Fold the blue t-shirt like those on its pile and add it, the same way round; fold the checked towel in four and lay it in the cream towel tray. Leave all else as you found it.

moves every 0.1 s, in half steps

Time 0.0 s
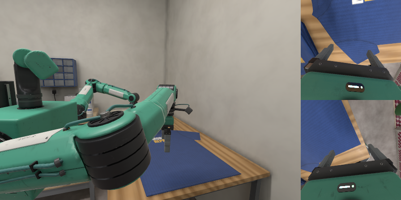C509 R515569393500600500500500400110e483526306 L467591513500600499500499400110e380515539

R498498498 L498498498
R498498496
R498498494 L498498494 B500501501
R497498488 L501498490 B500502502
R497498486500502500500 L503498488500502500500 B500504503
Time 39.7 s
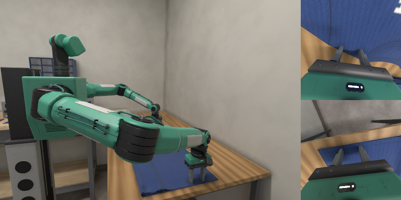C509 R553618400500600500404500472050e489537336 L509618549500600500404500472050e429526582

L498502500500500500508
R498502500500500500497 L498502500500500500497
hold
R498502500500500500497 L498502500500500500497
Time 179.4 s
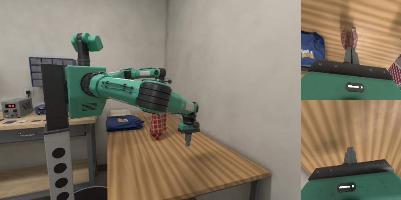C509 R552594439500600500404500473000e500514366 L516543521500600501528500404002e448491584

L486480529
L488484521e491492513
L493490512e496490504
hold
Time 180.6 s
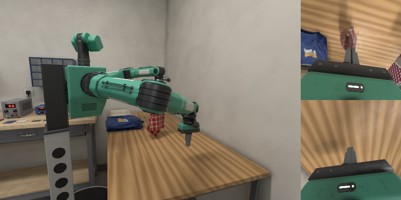C509 R552594439500600500404500473000e500514366 L515541525500600500528500404002e445489588

hold
hold
hold
hold
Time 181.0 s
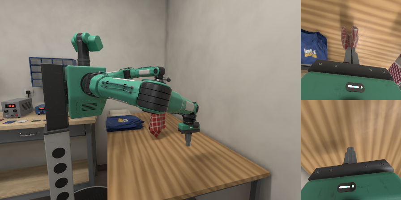C509 R552594439500600500404500473000e500514366 L515541525500600500528500404002e446489588

hold
hold
hold
hold
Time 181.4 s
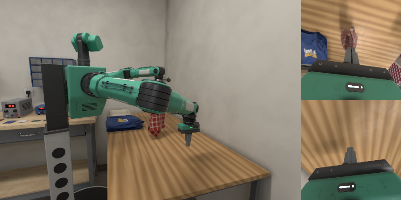C509 R552594439500600500404500473000e500514366 L515541525500600500528500404002e445489588

hold
hold
hold
hold
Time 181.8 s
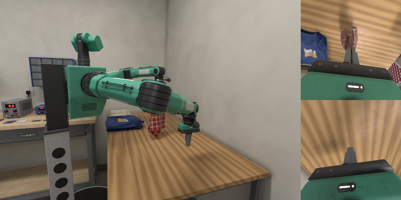C509 R552594439500600500404500473000e500514366 L515541525500600500528500404002e445489588

hold
hold
hold
hold
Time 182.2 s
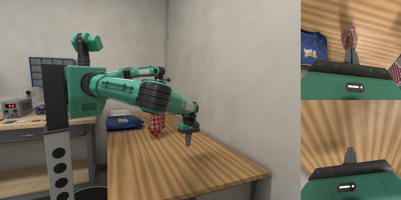C509 R552594439500600500404500473000e500514366 L515541525500600500528500404002e445489588

hold
hold
hold
hold
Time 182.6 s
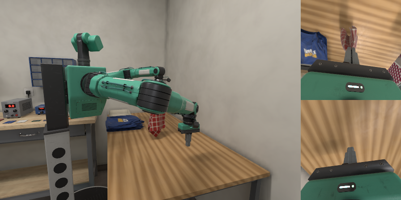C509 R552594439500600500404500473000e500514366 L515541525500600500528500404002e445489588

hold
hold
hold
hold
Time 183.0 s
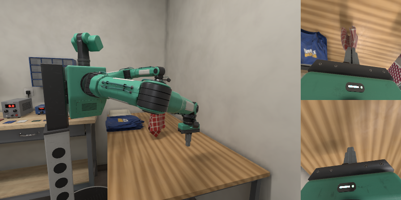C509 R552594439500600500404500473000e500514366 L515541525500600500528500404002e445489588

hold
hold
hold
hold
L490508497
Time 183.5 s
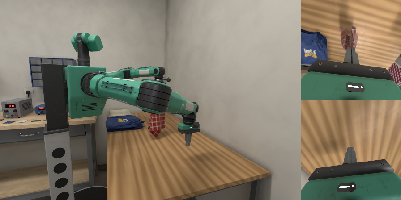C509 R552594439500600500404500473000e500514366 L515541525500600500528500404002e445489588

L483522493
L473536488
L467546483
L465550481
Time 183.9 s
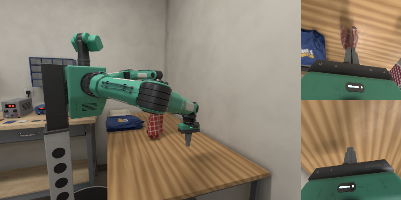C509 R552594439500600500404500473000e500514366 L509550522500600500528500404002e445493590

L465552481
L463550481
L463550481e500520504
L463550483
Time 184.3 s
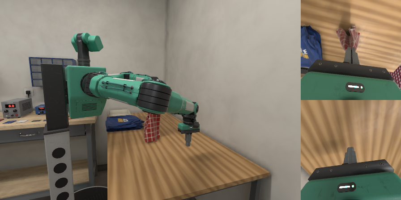C509 R552594439500600500404500473000e500514366 L502561518500600500528500404002e445498591

L463550481
L463550481
L463550481
L463550481
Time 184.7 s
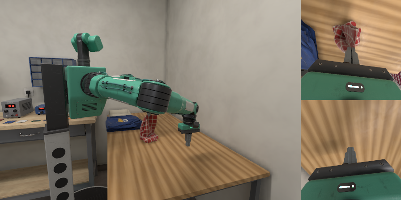C509 R552594439500600500404500473000e500514366 L495572513500600500528500404002e445503592

L463550481
L463550481
L463550481e505520492
L463550481e505524490
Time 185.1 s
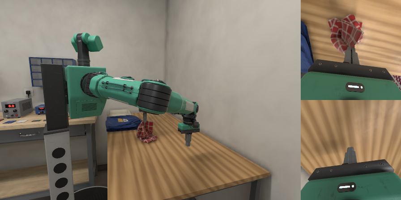C509 R552594439500600500404500473000e500514366 L487584509500600500528500404002e446509591

L462548479e505528490
L462548479
L461550481
L463546481
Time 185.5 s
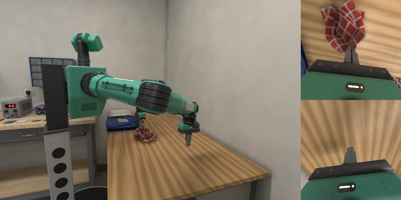C509 R552594439500600500404500473000e500514366 L479595505500600500528500404002e447515589

L461548481
L462548479
L461548481
L465542483
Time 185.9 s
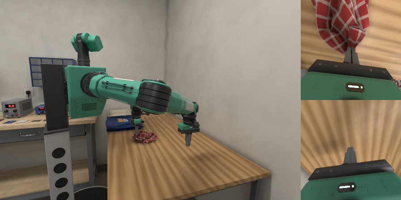C509 R552594439500600500404500473000e500514366 L472605501499600500528500404002e447522587

L469536484e505520482
L477526488e505512484
L483518493e503510490
L488510497e500510494
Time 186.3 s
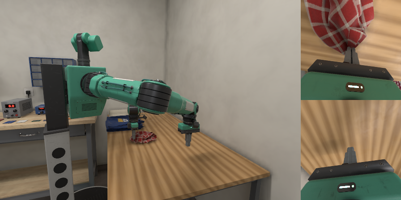C509 R552594439500600500404500473000e500514366 L468610498499600500528500404002e448526585

L494502500e500506496
Le500502498
hold
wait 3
L500500502
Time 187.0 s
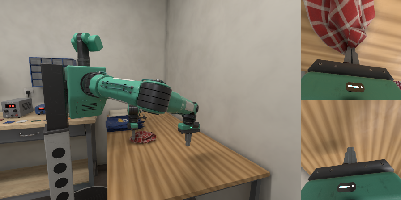C509 R552594439500600500404500473000e500514366 L467611498499600500528500404002e448526585

hold
hold
hold
L496498500500500498528
hold
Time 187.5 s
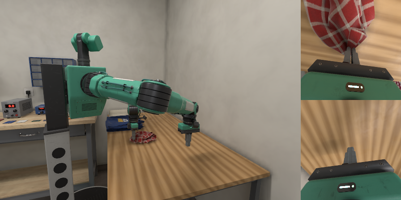C509 R552594439500600500404500473000e500514366 L468611498500600500528500404014e448526585

L498498500
hold
hold
hold
R498494502500500500540 L498480500500500500515
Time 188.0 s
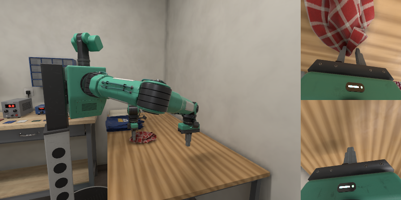C509 R552594439500600500404500473000e500514366 L468611498500600500528500404030e448526585

R496492504500500500540 L498458500
R495488510500498500540 L496436502
R493484515 L496424502500502500500
R488480523 L500432506500514500500
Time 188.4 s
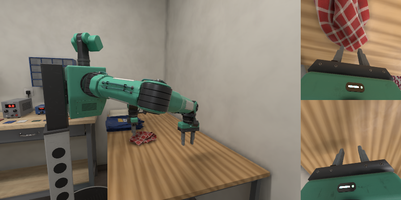C509 R552592441500600500404500472046e501514366 L468599498500600500528500404045e448520586

R486478527 L501448512500526500500
R481478533 L504460522500532500500
R475476538e515494515 L507466533500534500500
R470476546 L511470543500534500500
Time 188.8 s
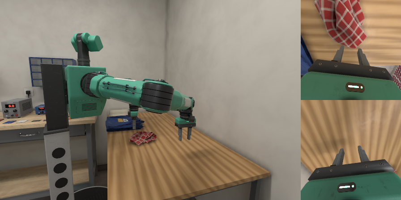C509 R548588448500600500404500472046e503513369 L469590503500600500506500400045e446513591

R468476550 L514472549502536500500
R466478550 L516478551502536500500e479472535
R466480548 L518480554500534500500
R466482546 L516484551500534500500
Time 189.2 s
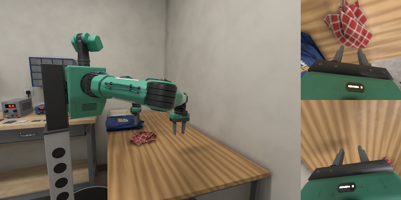C509 R542583458500600500404500472046e507513373 L473585514500600500480500402045e441507598

R466484546 L516488549500534500500
R471486542 L517494543500534500500
R473490536 L517496537500534500500
R475492532 L516498531502536500500
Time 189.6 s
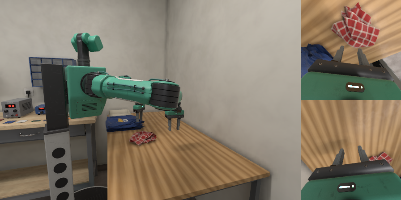C509 R536581466500600500404500472046e510514378 L477583522500600500458500409045e436506604

R475492532 L516498531502536500500
R478492530 L516498531500534500500
R478494530e516496525 L516498531500534500500e491494509
R478494530 L518500531500534500500
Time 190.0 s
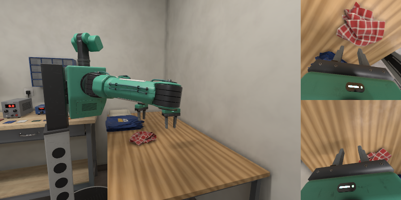C509 R531580474500600500404500472046e513514383 L481583530500600500434500425045e434505607

R478494528 L518498531500534500500
R478494528 L518500529500536500500
R478494526 L518498525500536500500
R480494525 L518498525500534500500
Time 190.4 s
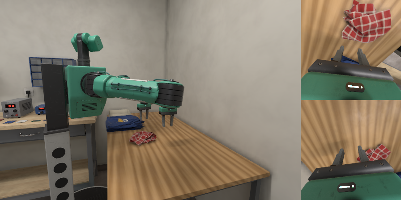C509 R527579480500600500404500472046e516514388 L486583536499600500416499445045e432505609

R480496523 L518498525500534498500
R482496521 L516498521500532498500
R485498517 L515498519500526500500
R489498513 L511498513500520500500e500496500
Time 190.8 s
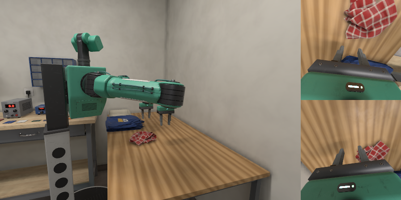C509 R524578484500600500404500472046e518514392 L490583540500600500407500464045e431506610

R491498509 L507498509500514500500
L504498504
hold
hold
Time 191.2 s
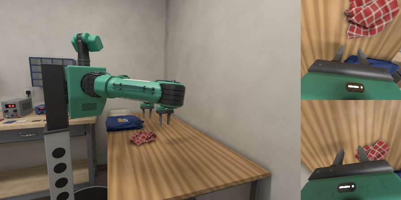C509 R523578486500600500404500472046e519515393 L492583542499600500404499472045e432505610

R493508508500508500485 L498506500500500498493
R489520515500516500500 L498516500
R486532523500526500500 L500526502
R484540529500532498500 L502532502
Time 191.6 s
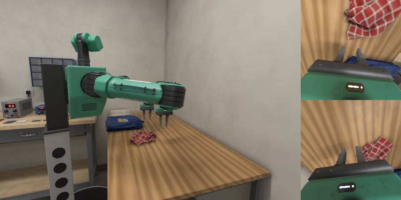C509 R522583488499600500401500483031e520517396 L492587542500600500404500472038e432507609

R479544533500536498500 L502534500
R479544535500536500500 L502534500
R479546533500536500500 L502534500
R479546533500536500500e509526541 L502536500500500500500
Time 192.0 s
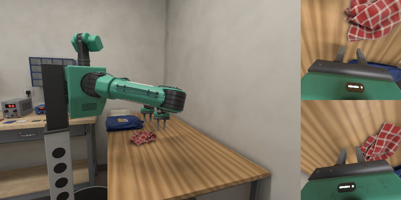C509 R519591495500600500400500506031e522523404 L493594542500600500404500472038e433512608

R479544533500534500500e509524543 L502536500
R481544533500534500500e507526541 L502534500
R482540529500532500500 L502532500
R484534525500528498500 L502526500
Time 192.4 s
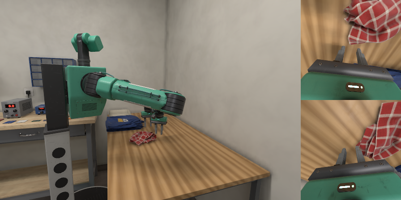C509 R514603502499600500406499535031e523528412 L494602542500600500404500472038e434517607

R486526519500520498500 L500520502e504506494
R491516513500514500500 L498514502e504504494
R493506508
hold
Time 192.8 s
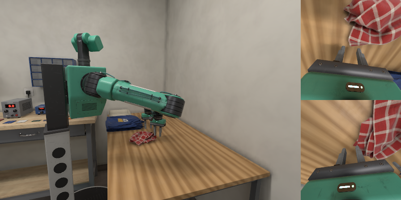C509 R513607505500600500411500545031e523531415 L494606542500600500404500472038e434518606

R498498500
hold
R498500500 L498502500
R500512498 L498516500
R500524496 L496530498
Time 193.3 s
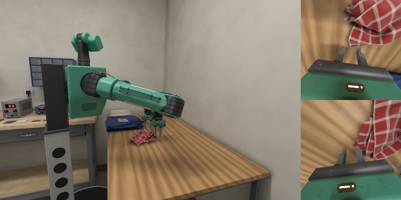C509 R513608505500600500411500545031e523532415 L494607542500600500404500472038e435519606

R500530496 L496538498
R498532500 L496538500
R496536502 L496538502
R494534504 L498534502
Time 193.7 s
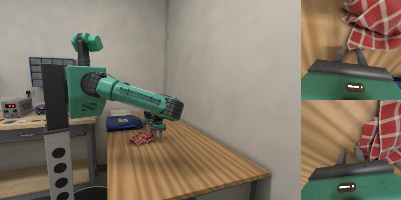C509 R513616505499600500411500545031e522535416 L494616541500600500404500472038e435524604

R494520502 L498520500
L498506500
hold
hold
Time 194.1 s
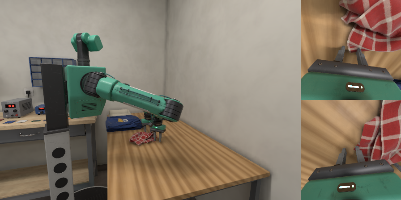C509 R513618505500600500411499545030e522536416 L494618541500600500404500472038e435526604

R502504496 L498506502502500500497
R506504494
R513504491 L498506502500500498497
R519504489
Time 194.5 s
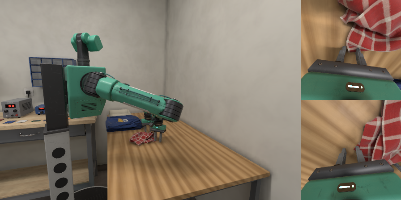C509 R514618504499600501410499545031e522536415 L494618541499600500404499472033e435526604

R521504488 L500506502500500500497
R521504488 L500506502502500500500
R521504490 L500506502502500498497
R519504489
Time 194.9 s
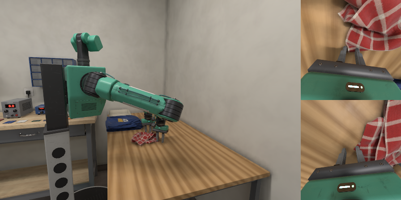C509 R518618502499600501410499545031e522535413 L494618541499600500404499472028e435526603

R513504491498502498500 L498506502500500498497
R509504493
L500506502502500500497
hold
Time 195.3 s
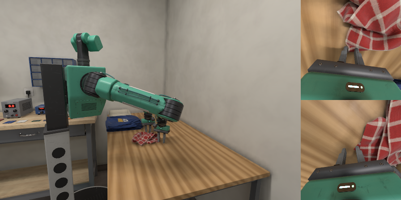C509 R520618501499600501411499545031e522535412 L494618541499600500404499472023e435526603

R502504498 L500506502502500498497
hold
L498506502500500498497
hold
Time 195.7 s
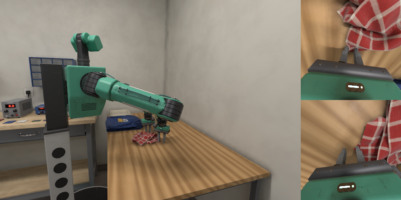C509 R520618501499600501411499545031e522535412 L494618541500600500404500472019e435526604

hold
R500500498
R498494498
R494492502
R487492507
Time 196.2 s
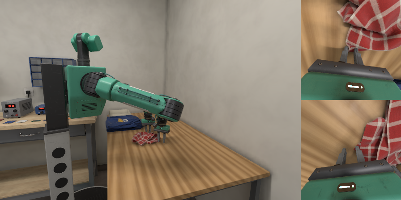C509 R520617501500600500411500545031e522535412 L494618541500600500404500473019e435526604

R481496509
R481498509
R485500507
hold
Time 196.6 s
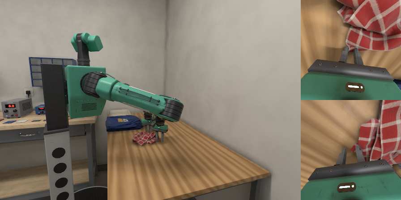C509 R517617503500600500411500545031e522535414 L494618541500600500404500473019e435526604

R496500502
hold
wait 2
R500504500
R500506500 L498504502
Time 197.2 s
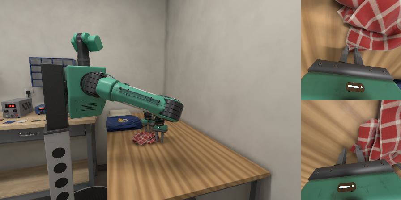C509 R516618503500600500411500545031e522536414 L494618541500600500404500473019e435526604

R498504502
R498504500 L498504502500500500497
L498504502500500500508
L498504502502498500497
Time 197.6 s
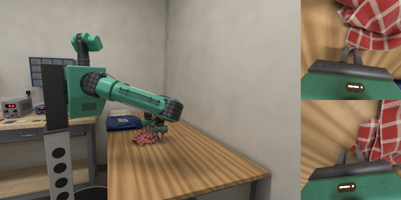C509 R516618503500600500411500545031e522536414 L494618541500600499404500473018e435526604

hold
L498504502500500500500
hold
hold
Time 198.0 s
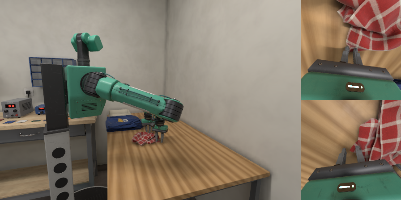C509 R516618503500600500411500545031e522536414 L494618541500600500404499472016e435526604

R498504500500500498497 L498504502502500500497
hold
R498504500500500500497 L500504502500500498497
hold
